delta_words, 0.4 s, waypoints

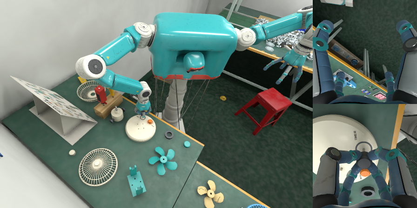R -20 832 586, 0 100 -1, 99 0 15, 18, tips 0 -17 120, 16 0 119, 0 14 119, -15 0 119. L 644 474 606, 0 100 1, 55 0 84, 124, tips 0 69 123, 69 0 124, 0 -69 124, -69 0 124. Base. Camera 901, 6 78 63, 100 -8 0

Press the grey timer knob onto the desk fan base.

R down 1 away 1 tipaway 0 close 15t500524483i466500472m500467471r534500471 L right 0 open 1t500499500i500500500m500500500r500500500 B500500500
